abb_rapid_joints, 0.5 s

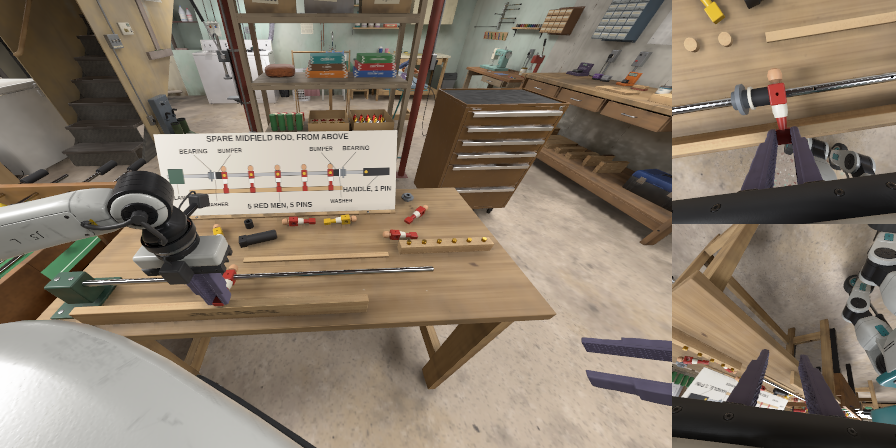R joints 97 82 -108 101 -46 62 101, 424 -285 958, 10 70 -70, -99 14 0, 46. L joints 120 101 -123 140 -98 90 68, 267 369 919, 3 0 -100, 46 -89 2, 21. Torso joints 376. Base. Head 25 42. Camera 146 36 1352, 67 31 -67, 42 -91 0
T_ROB_R: MoveAbsJ [96.6,81.6,-108.3,101.1,-46.1,62.2,101.4], vmax, fine, tool0;
T_ROB_R: g_MoveTo 45.5;
T_ROB_L: MoveAbsJ [119.6,101.3,-122.7,140.3,-97.6,90.4,68.1], vmax, fine, tool0;
T_ROB_L: g_MoveTo 20.9;
Set_torso [375.9];
Set_base [0.0,0.0,0.0];
Set_head [25.0,41.9];

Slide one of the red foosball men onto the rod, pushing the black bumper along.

T_ROB_R: MoveAbsJ [96.6,81.6,-108.3,101.1,-46.2,62.1,101.5], vmax, fine, tool0;
T_ROB_L: MoveAbsJ [115.2,121.9,-111.4,134.9,-100.1,98.1,42.3], vmax, fine, tool0;
T_ROB_L: g_MoveTo 0.2;
Set_base [0.1,0.0,0.0];
